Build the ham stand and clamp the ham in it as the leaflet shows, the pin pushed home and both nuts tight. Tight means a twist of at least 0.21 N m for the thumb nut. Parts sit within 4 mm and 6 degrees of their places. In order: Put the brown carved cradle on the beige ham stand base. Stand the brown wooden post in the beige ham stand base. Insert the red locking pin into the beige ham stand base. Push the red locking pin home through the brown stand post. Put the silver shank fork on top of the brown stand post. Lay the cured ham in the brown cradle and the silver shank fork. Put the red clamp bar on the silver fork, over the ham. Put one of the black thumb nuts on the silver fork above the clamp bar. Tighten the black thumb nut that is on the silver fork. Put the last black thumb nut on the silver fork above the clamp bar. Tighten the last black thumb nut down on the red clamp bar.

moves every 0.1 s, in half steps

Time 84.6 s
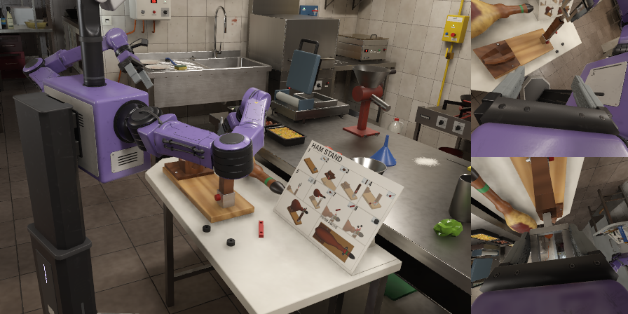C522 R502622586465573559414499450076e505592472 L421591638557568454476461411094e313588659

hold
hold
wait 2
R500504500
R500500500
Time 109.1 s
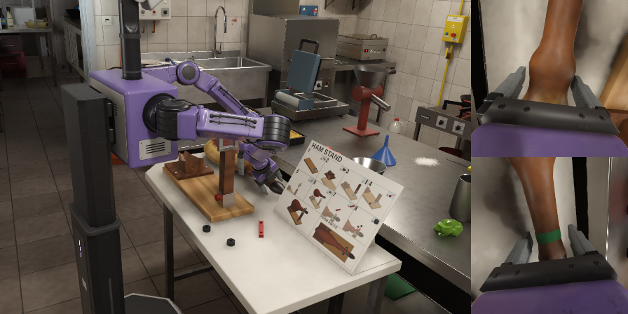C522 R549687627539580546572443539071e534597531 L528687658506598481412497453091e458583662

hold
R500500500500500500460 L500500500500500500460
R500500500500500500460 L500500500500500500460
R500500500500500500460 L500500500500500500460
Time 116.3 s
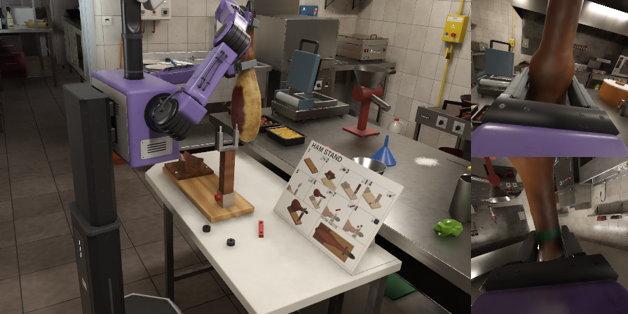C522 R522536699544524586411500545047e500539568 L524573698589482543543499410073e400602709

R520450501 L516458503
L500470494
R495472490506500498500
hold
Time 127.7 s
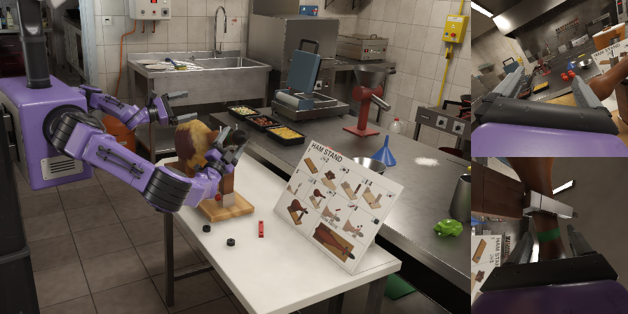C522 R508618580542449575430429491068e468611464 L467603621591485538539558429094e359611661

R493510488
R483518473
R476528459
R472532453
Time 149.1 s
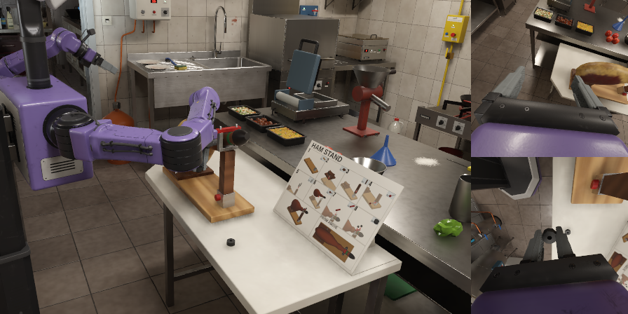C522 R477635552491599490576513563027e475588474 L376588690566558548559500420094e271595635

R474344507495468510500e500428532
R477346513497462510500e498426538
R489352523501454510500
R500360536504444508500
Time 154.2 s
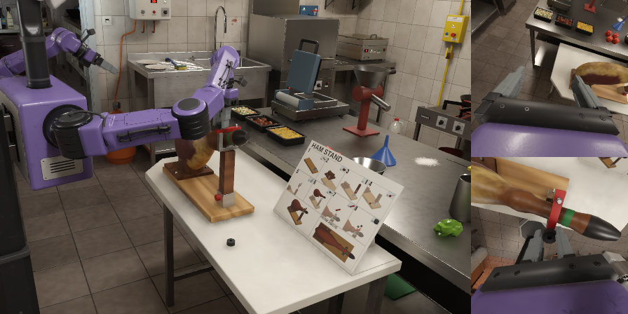C522 R495611583497600499581502441027e477581506 L376588690566558548559500420094e271595635

R500500500494654500500
R500500498494654500500
R500500498494654500500
R500500498492652500500e500510506
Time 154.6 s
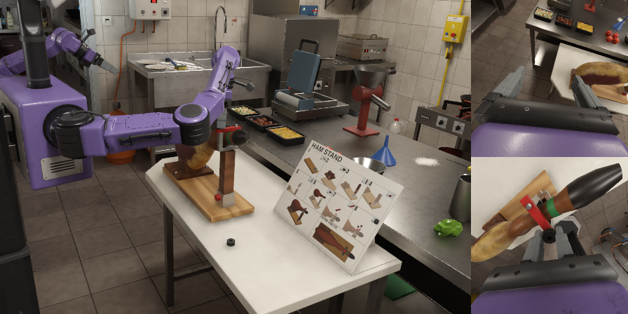C522 R495611583496600499500499400027e478586507 L376588690566558548559500420094e271595635

R500500498492652498500e500502504
R498500498492652498500e500496504
R498502498490654497500e498496498
R498502498490654499500e498494500
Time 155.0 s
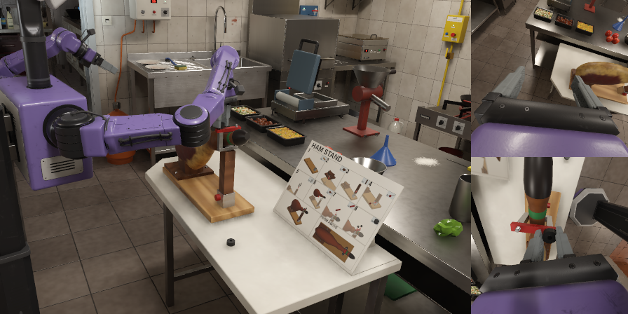C522 R495611583497600499426498433027e478587507 L376588690566558548559500420094e271595635

R496502498490654501500
R496500498490654501500e498500502
R496500500492654502500e498500500
R496500500492654500500
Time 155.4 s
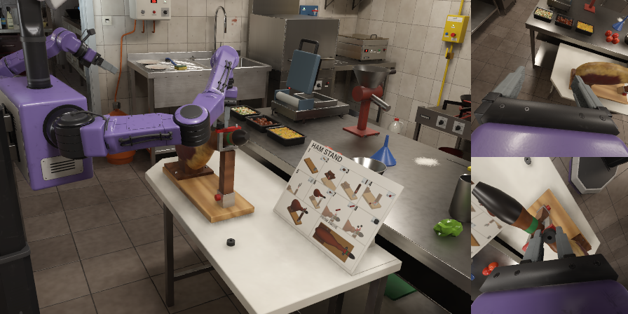C522 R495611583497600498401497510027e478586508 L376588690566558548559500420094e271595635

R496500502494652500500
R496500502494644500500
R498500502496606500500
R498500500498562500500
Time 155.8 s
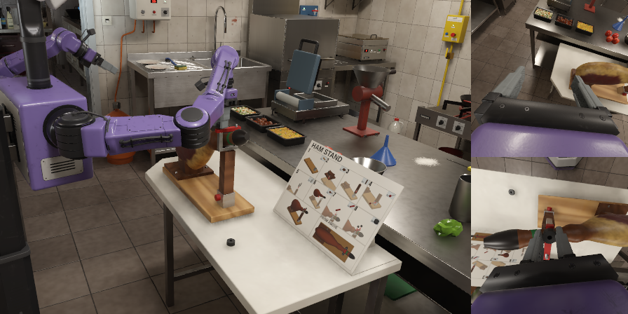C522 R494611583496600497432499573027e478588509 L376588690566558548559500420094e271595635

hold
hold
hold
hold
R500500500502502500517
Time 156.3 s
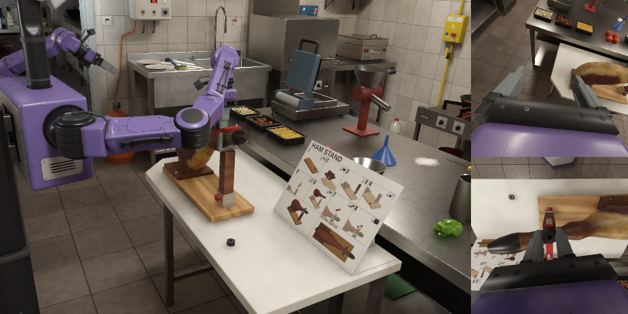C522 R494611583496600498437499578027e478589509 L376588690566558548559500420094e271595635

hold
hold
hold
R500500500500474500500
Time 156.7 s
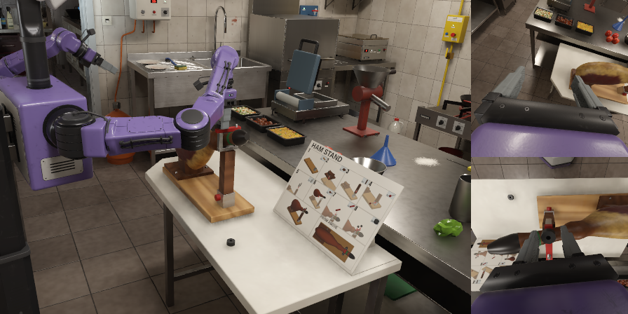C522 R494611583496600499438499578044e478590509 L376588690566558548559500420094e271595635

R500500500502430500500
R500500500504388502500
R500498498506362502500
R500498498506352502500
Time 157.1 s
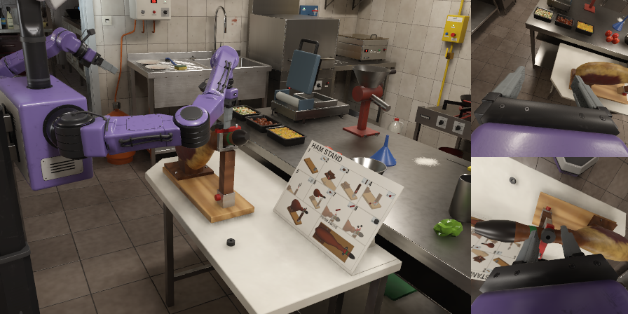C522 R494611583496600498409497541044e478587508 L376588690566558548559500420094e271595635

R500498498506348502500
R500500500506348502500
R500500500506346502500
R500500500506348502500
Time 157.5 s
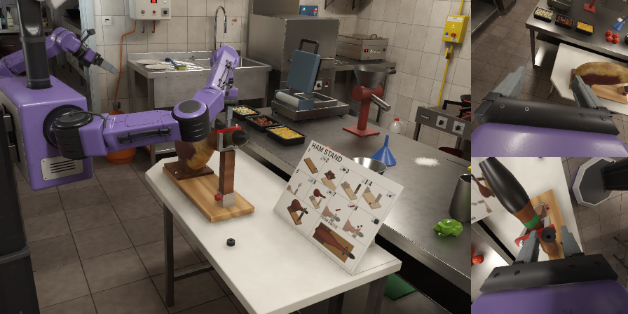C522 R494611583496600498408496460044e478582507 L376588690566558548559500420094e271595635

R500498498506346502500
R500500498506348502500
R500498500506346502500
R500500500506348502500
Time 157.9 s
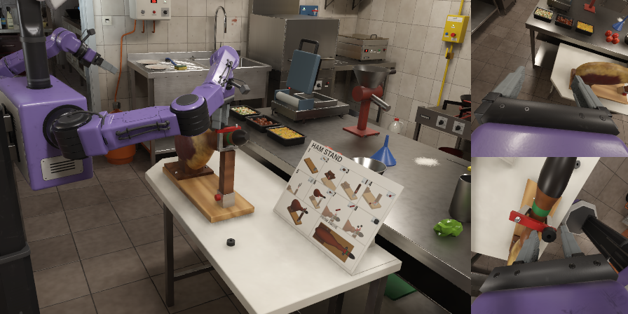C522 R494611583496600498468497405044e477578505 L376588690566558548559500420094e271595635

R500500500506346502500
R500500500506348502500
R500498500506346502500
R500498500506348502500e496486498
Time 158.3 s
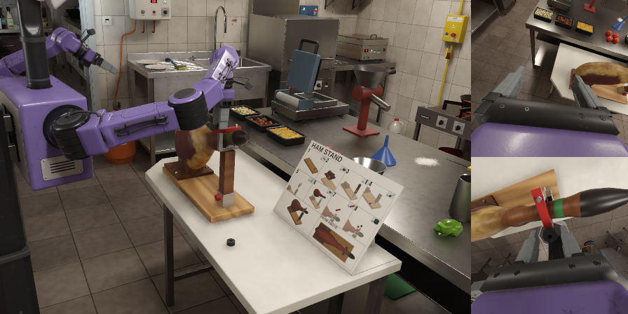C522 R494611583496600498549500413044e476574504 L376588690566558548559500420094e271595635

R500498500506346502500
R500500500506348504500
R500500500506346502500
R500500500506348502500
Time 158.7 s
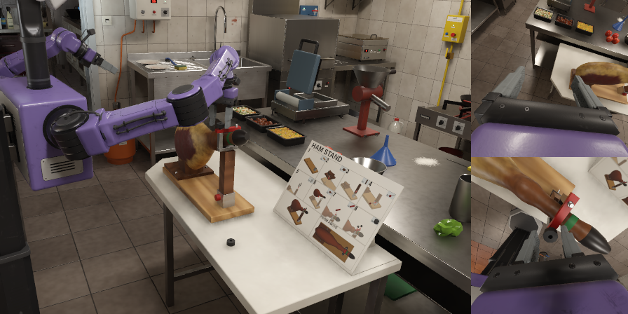C522 R494611583496600498597503478044e475572504 L376588690566558548559500420094e271595635

R500500500506346502500
R500498500506346502500
R500500498506346504500
R500500498506348504500
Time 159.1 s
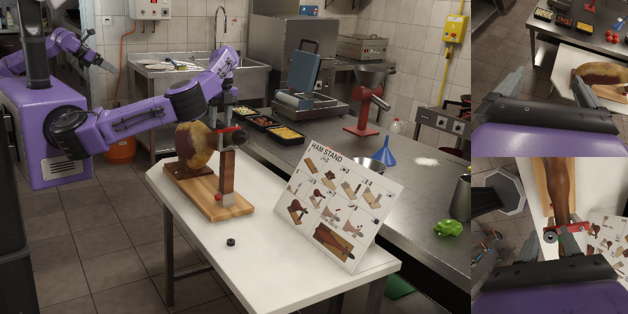C522 R494611583497600498581504558044e474569504 L376588690566558548559500420094e271595635

R500500498506348502500e498492498
R502498500506372502500
R500500500504416502500
hold
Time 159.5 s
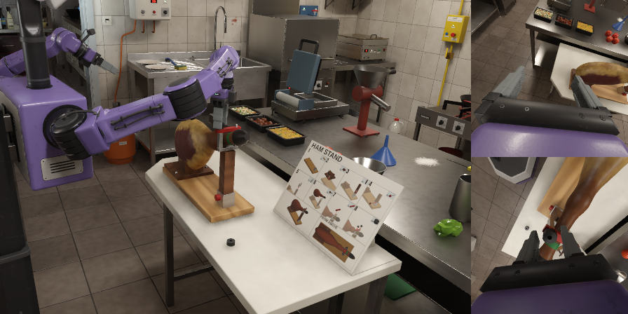C522 R494611583496600499523502597044e474568504 L376588690566558548559500420094e271595635

R500500500500486500500
hold
hold
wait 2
R502500500
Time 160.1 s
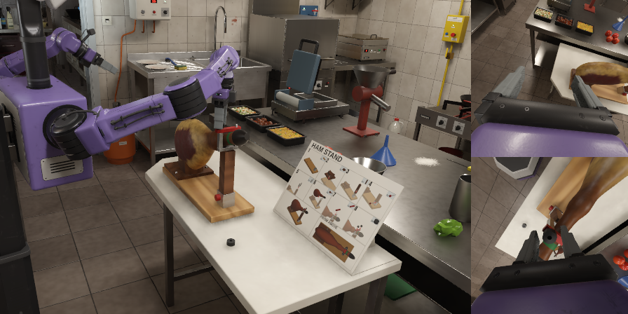C522 R494611583496600498517502599044e474567504 L376588690566558548559500420094e271595635

R504500498500500500460
R504500498500500500460
R502500498500500500473
hold
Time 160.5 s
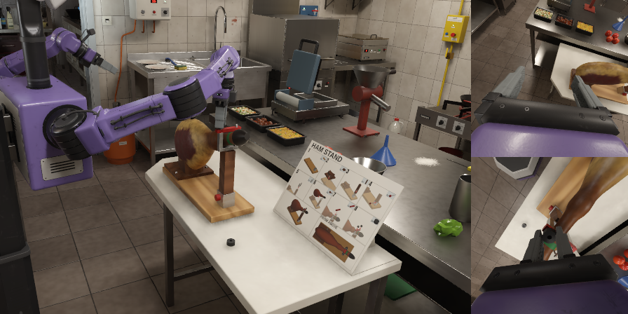C522 R494611583496600499517502599027e474567504 L376588690566558548559500420094e271595635

R502500500500508500500
R502500500498546498500
R502500500496592498500
R500500500494628498500
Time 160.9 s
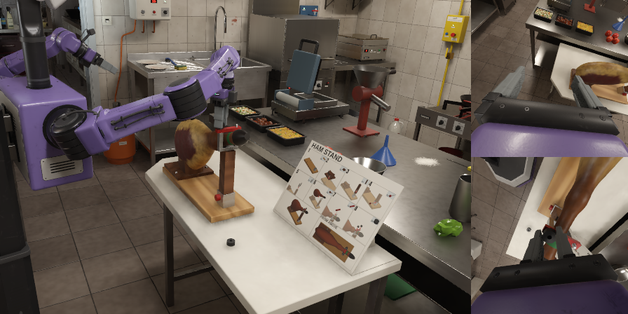C522 R494611583496600499535503594027e474568504 L376588690566558548559500420094e271595635

R500500498494644498500
R500500498494650498500
R500500498492652498500e506518504
R498500498492654500500
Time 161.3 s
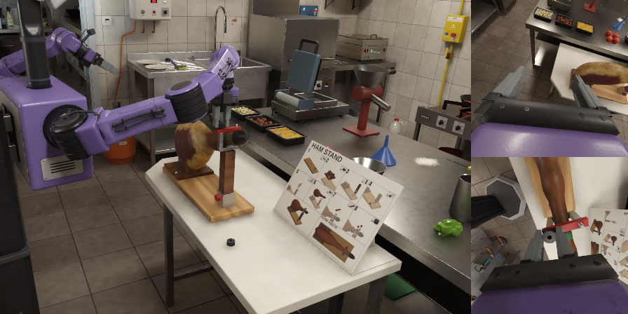C522 R495611583497600500591503540027e475570503 L376588690566558548559500420094e271595635

R498500500492654500500
R498500500494654500500
R498500500494654500500
R498500500494654500500
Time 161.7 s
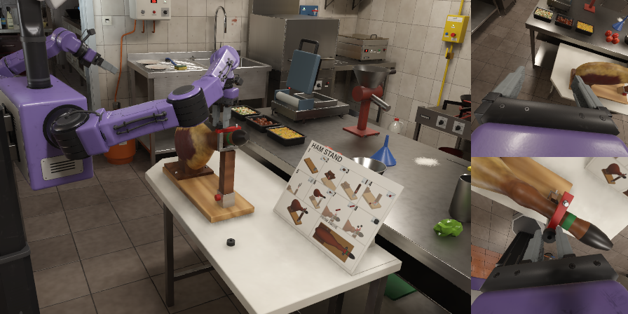C522 R495611583497600499591502459027e476572504 L376588690566558548559500420094e271595635

R498500500494654500500
R498500500494652500500
R498500500494652500500e506524506
R498500500494652498500
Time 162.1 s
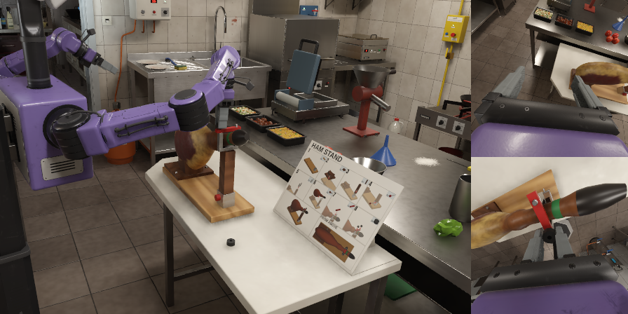C522 R495611583496600499521500402027e476575504 L376588690566558548559500420094e271595635

R498500500492654498500
R498500500492654498500
R498500500492654500500
R498500500492654500500
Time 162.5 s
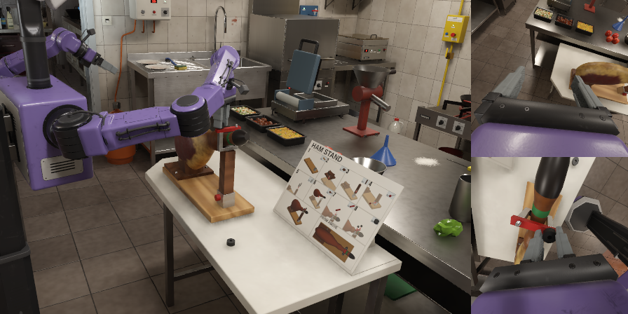C522 R495611583497600499441498419027e477579505 L376588690566558548559500420094e271595635

R498502500492654500500
R498502500492654500500
R498502500492654500500
R498502500494652502500e503530516
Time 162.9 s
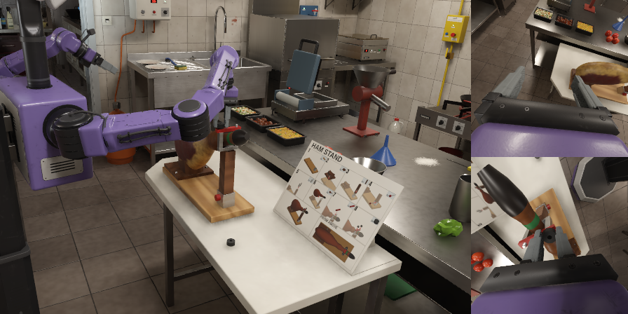C522 R495611583498600499401498490027e478582506 L376588690566558548559500420094e271595635

R498502500494646502500
R498502500496606502500
R498502500498562502500
hold
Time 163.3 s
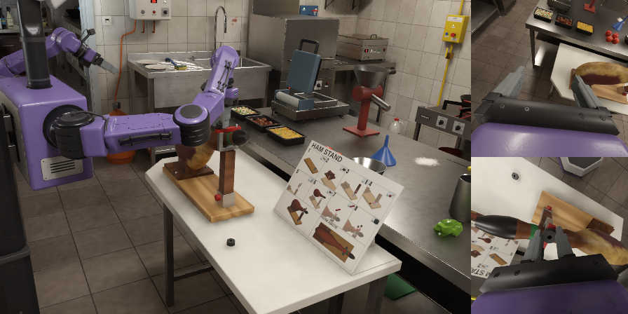C522 R495611583497600498409498542027e478586508 L376588690566558548559500420094e271595635

hold
hold
hold
R500500502500500502517
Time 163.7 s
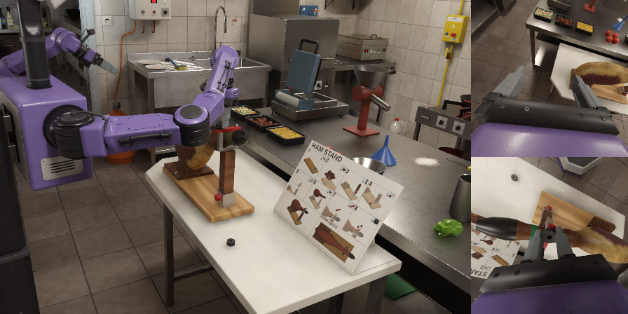C522 R495611583497600498411498546027e478586508 L376588690566558548559500420094e271595635

hold
hold
R500500500
R500500498502476502500
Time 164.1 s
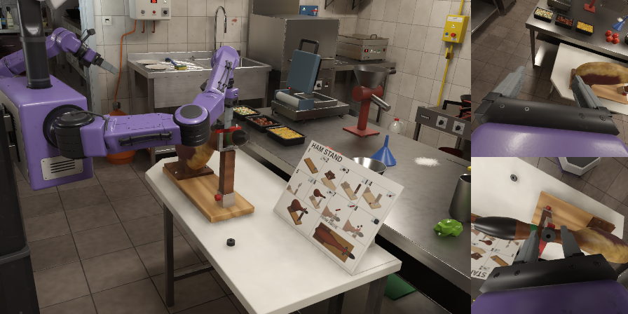C522 R494611583496600498411498545044e478586508 L376588690566558548559500420094e271595635

R500500498502432502500
R500500498504388502500
R500498500506362502500
R500498498506352502500
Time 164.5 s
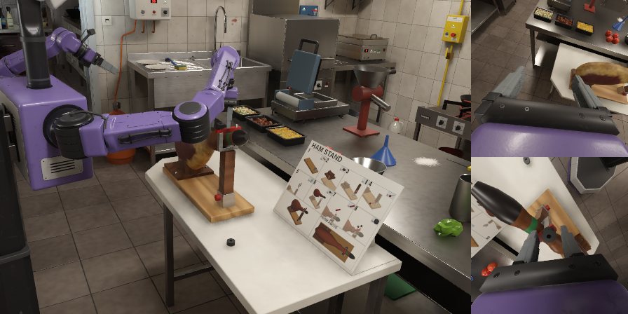C522 R494611583496600498400496500044e478584507 L376588690566558548559500420094e271595635

R500498498506348502500
R500500498506348502500
R500500498506346502500
R500498500506346502500
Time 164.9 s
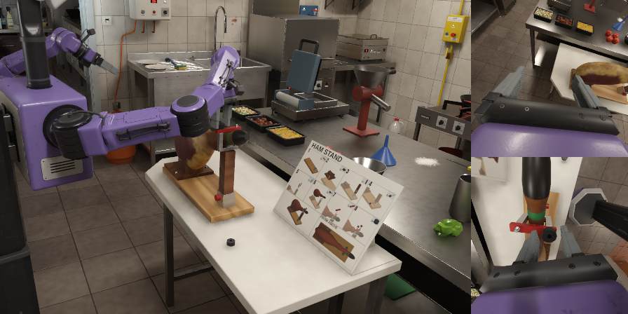C522 R494611583496600498432496426044e477579506 L376588690566558548559500420094e271595635

R500498500506346502500
R500498500506348502500
R500500498506348502500e496484494
R500500498506348502500
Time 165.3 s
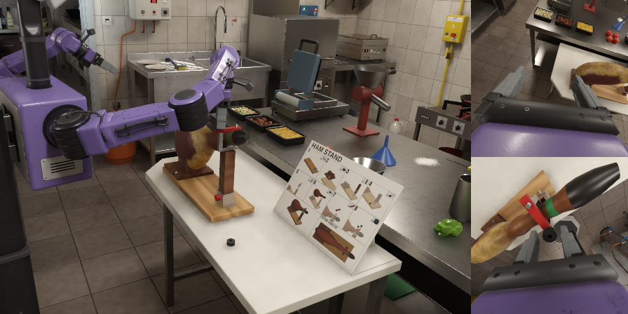C522 R494611583496600498520499402044e476575505 L376588690566558548559500420094e271595635

R500500498506346502500
R500500500506346502500
R500498500506346504500
R500500500506348504500
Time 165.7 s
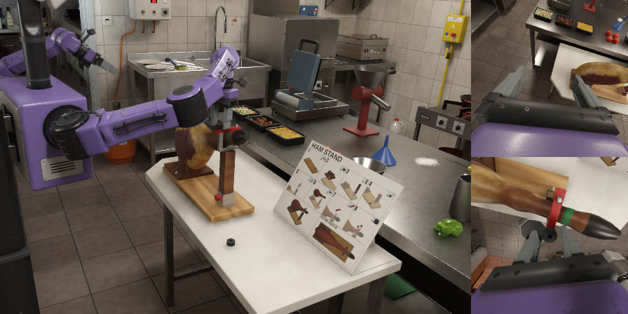C522 R494611583496600498586502449044e476573504 L376588690566558548559500420094e271595635

R500498500506348502500
R500500500508348502500
R500500500508346502500e498490498
R500500500506346502500
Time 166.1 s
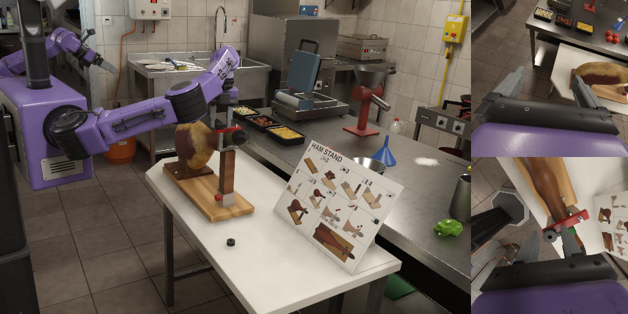C522 R494611583496600499595504529044e475570504 L376588690566558548559500420094e271595635

R500500500506346502500
R500500500506348502500
R500500500506348502500
R500500500506348502500
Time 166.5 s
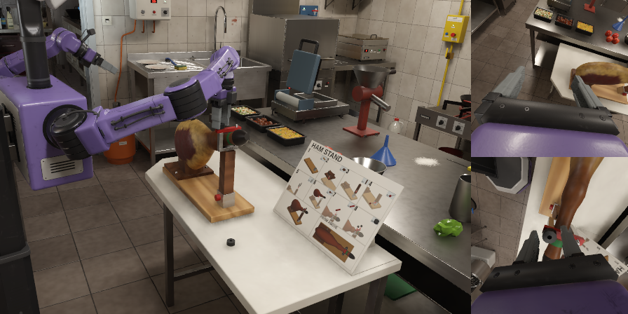C522 R494611583496600499542503591044e474568503 L376588690566558548559500420094e271595635

R500498500506346502500
R500500498504372502500
R500498500502416502500
hold
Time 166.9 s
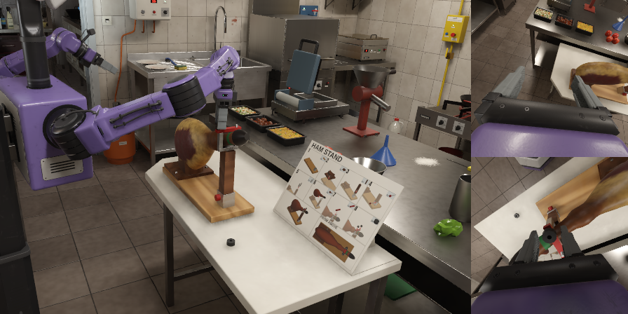C522 R494611583496600498479501598044e473566503 L376588690566558548559500420094e271595635

R500500500500484500500
hold
hold
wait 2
R502500498
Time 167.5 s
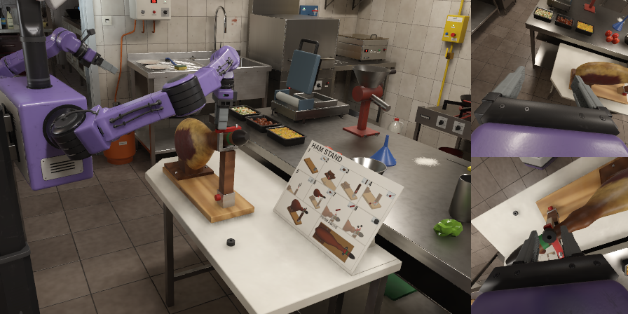C522 R494611583496600498475501597044e473565504 L376588690566558548559500420094e271595635

R502500498500502500460
R502502498500502500460
R502500498500500500465
hold
R502500500500508500500
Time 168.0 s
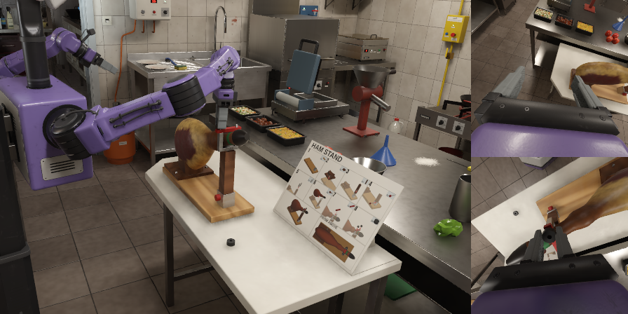C522 R495611583496600498475501597026e473566504 L376588690566558548559500420094e271595635

R500502500498546500500e504512500
R500502500496592498500
R500502500496628498500
R500502500494646498500
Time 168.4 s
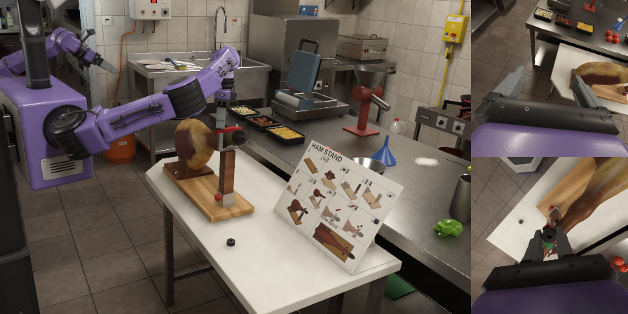C522 R495611583496600499512502599026e474567504 L376588690566558548559500420094e271595635

R500502498494650498500
R500502498492652498500
R500502498492654500500
R500502498492654500500e506516506
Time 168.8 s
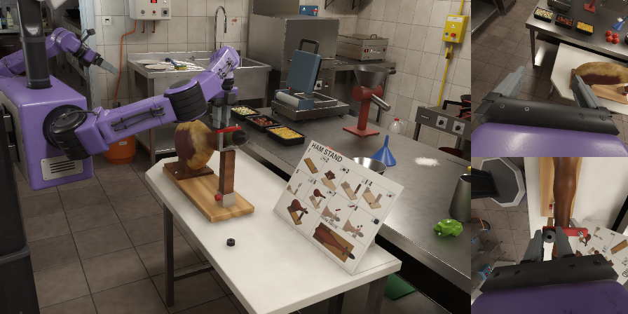C522 R495611583497600500575503567026e475569503 L376588690566558548559500420094e271595635

R498502498492654500500
R498502500492654500500
R498502500492654500500
R498502500494654500500
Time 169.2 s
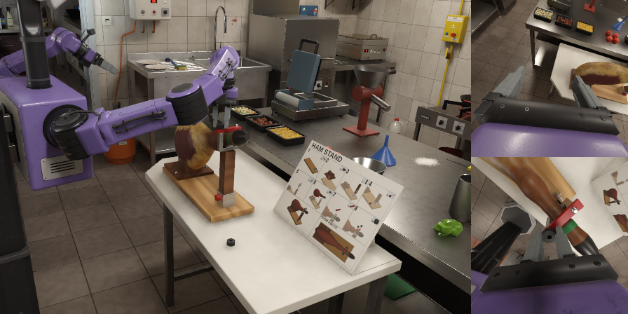C522 R495611583497600499598503478026e475571504 L376588690566558548559500420094e271595635

R498502502494652500500
R498502502494652500500e506524504
R498502500494652500500
R500502500494654500500
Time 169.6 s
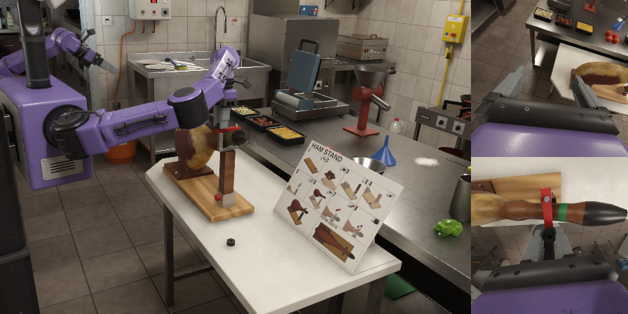C522 R495611583496600498550500413026e476574504 L376588690566558548559500420094e271595635

R500502500494654498500
R500502500494654498500
R500502500492654498500
R500502500492654498500
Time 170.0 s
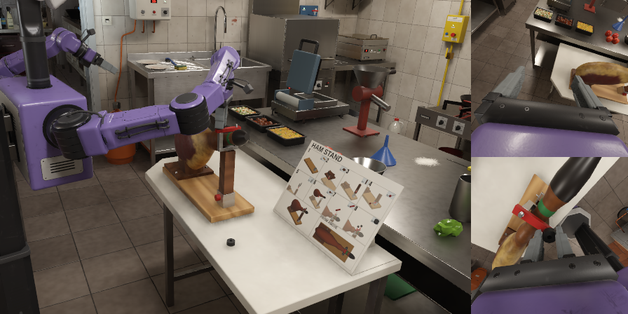C522 R495611583496600499469498405026e477578505 L376588690566558548559500420094e271595635

R500502500492654500500
R498502500492654500500e503528510
R498502500492652500500
R498502500492652500500
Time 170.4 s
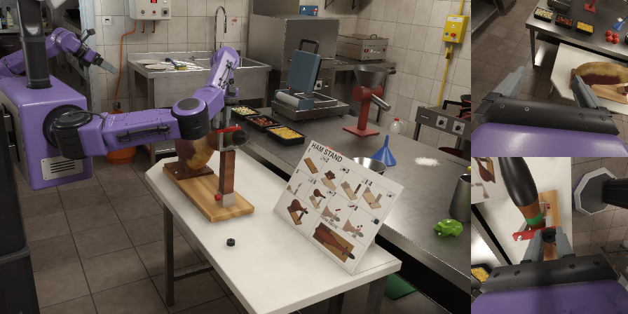C522 R495611583497600499409497460026e478582506 L376588690566558548559500420094e271595635

R498502500492652502500
R498502500494646502500
R498502500496608502500
hold
